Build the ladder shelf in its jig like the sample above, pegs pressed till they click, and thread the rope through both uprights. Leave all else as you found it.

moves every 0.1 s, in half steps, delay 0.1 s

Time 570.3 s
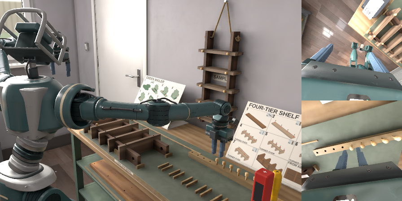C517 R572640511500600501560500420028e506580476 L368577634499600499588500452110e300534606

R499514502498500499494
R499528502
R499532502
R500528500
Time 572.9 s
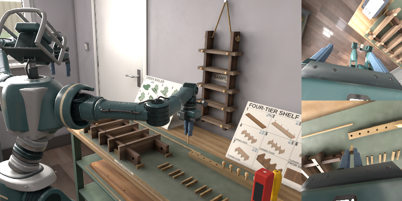C517 R540627542501600500560499420012e505578475 L368577634499600499588500452110e300534606

R419488578e511486541
R420492576e510488546
R420498576e509484552
R419500578e509488556
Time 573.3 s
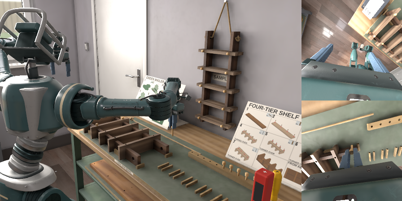C517 R522626558501600500560499420012e507575485 L368577634499600499588500452110e300534606

R419500578e507490567
R419502578e504490572
R422500577e500488574
R421500579e497490577
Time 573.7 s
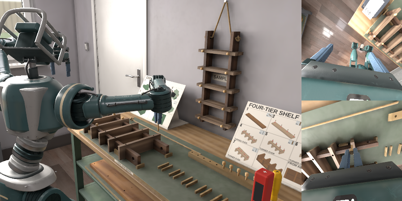C517 R505625575501600500560499420012e508573500 L368577634499600499588500452110e300534606

R419500578e492490581
R419500578e486490582
R420500576e480490586
R422504577502500501500e474494587
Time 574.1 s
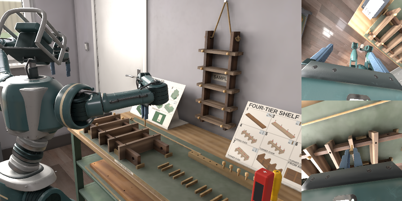C517 R488626591501600500560499420012e505571518 L368577634499600499588500452110e300534606

R424506574
R437508560
R453506544
R477504524
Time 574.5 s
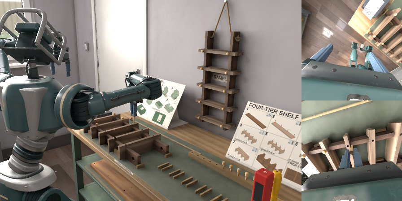C517 R474627604500600500560500420012e499570533 L368577634499600499588500452110e300534606

R493502508
hold
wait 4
R501500498
hold
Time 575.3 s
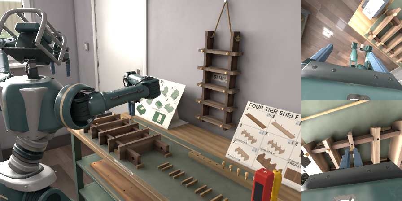C517 R473627605500600500560500420012e498571534 L368577634499600499588500452110e300534606

hold
hold
R500510500
R500522500
R498534499
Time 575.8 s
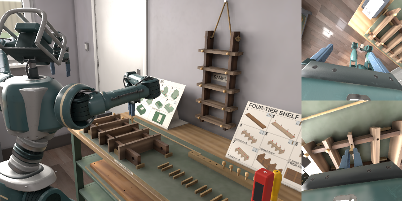C517 R473629605500600500560500420012e499572534 L368577634499600499588500452110e300534606

R500540500500498500500
R500542500
R500540500
R500538500
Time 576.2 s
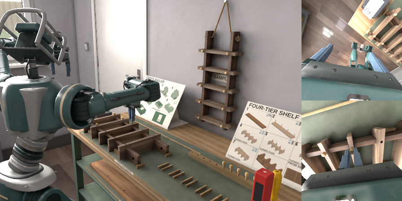C517 R473637605500600500561500421012e499575535 L368577634499600499588500452110e300534606

R500536500
R500528500
hold
hold
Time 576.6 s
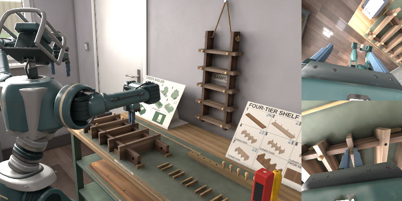C517 R473640605501600501561500421012e499577535 L368577633499600499588500452110e300534606

R500510500499500502516
R500504500500500500500
R500500500
R500494500
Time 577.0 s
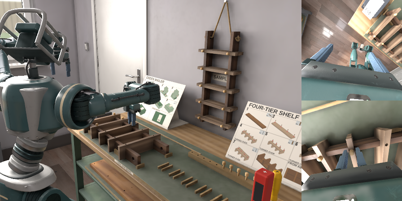C517 R473641605501600500561500421028e499577535 L368577634499600499588500452110e300534606

R500492500
R502490501
R503476499
R506464494
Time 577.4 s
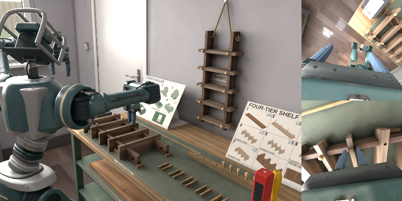C517 R474638605501600501561500421028e499576534 L368577634499600499588500452110e300534606

R516468481
R529480466
R548490447e525492443
R559496431e528494426
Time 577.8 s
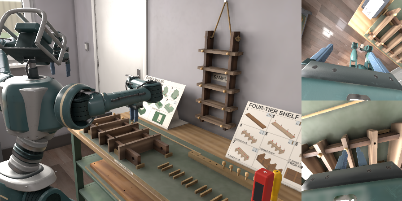C517 R480633598501600501561500421028e503573526 L368577634499600499588500452110e300534606

R566498423
R568498420
R570498421
R570498421
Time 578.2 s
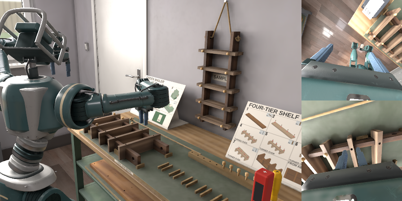C517 R494633581501600501561500421028e508574507 L368577634499600499588500452110e300534606

R568498420497500501500
R569498418
R571500419
R570498421
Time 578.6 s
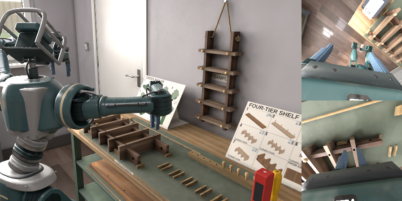C517 R509632564500600500561500421028e508576489 L368577634499600499588500452110e300534606

R569498422
R565498425
R555500437
R541500454
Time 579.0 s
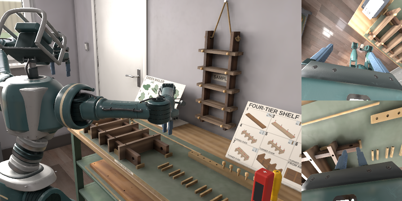C517 R523632549500600500561500421028e505579476 L368577634499600499588500452110e300534606

R521500475
hold
hold
hold
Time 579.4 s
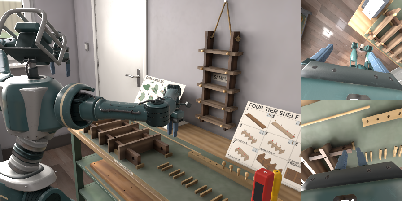C517 R526632545500600500561500421028e505579473 L368577634499600499588500452110e300534606

hold
hold
R499500502
hold
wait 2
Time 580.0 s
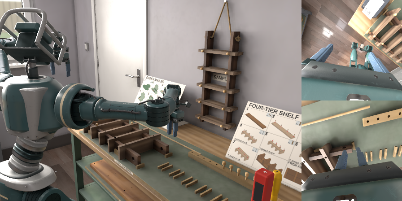C517 R526632546501600500561500421028e505579474 L368577634499600499588500452110e300534606

B499498500
B497494500
B493489500
B489483500
B486477500
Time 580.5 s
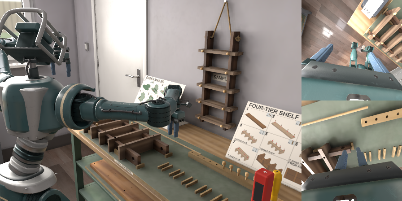C517 R527632543501600500561499421028e507579469 L370577631499600499588500452110e302534602

B484472500
B481469500
B479466500
B478465500
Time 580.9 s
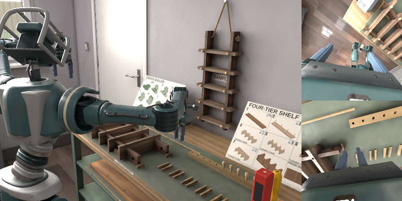C517 R535632530501600500561499421028e515579456 L377577618499600499588500452110e310534589

R500500500 B478464500
B479464501
B480465501
B481468500
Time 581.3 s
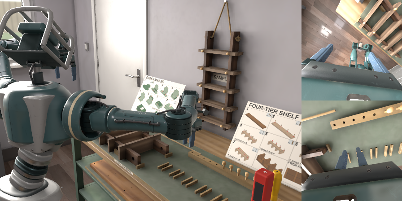C517 R543632515501600500561500421028e524579441 L386577603499600499588500452110e318534573

B483472500
B485476500
B488481500
B492487500
